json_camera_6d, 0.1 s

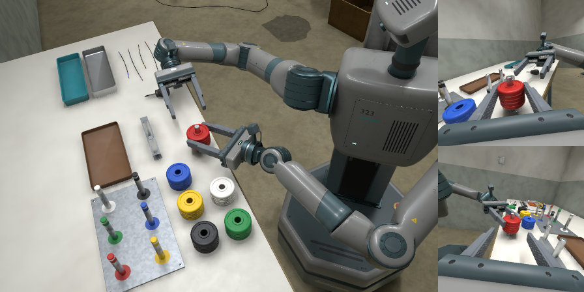R -98 -116 1156, 34 84 -41, -94 31 -15, 90. L -62 -34 1097, -83 -28 49, 53 -68 51, 69. Camera 875, -9 -64 -76
{"right": {"position": [-0.098, -0.116, 1.156], "rotation": [-0.001, -0.441, -0.898, -0.940, 0.307, -0.150], "gripper": 0.090}, "left": {"position": [-0.062, -0.034, 1.097], "rotation": [-0.186, -0.682, -0.707, 0.526, -0.677, 0.515], "gripper": 0.069}}

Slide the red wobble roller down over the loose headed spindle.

{"right": {"position": [-0.098, -0.116, 1.156], "rotation": [-0.001, -0.441, -0.898, -0.940, 0.307, -0.150], "gripper": 0.090}, "left": {"position": [-0.060, -0.020, 1.113], "rotation": [-0.185, -0.681, -0.708, 0.526, -0.677, 0.514], "gripper": 0.059}}
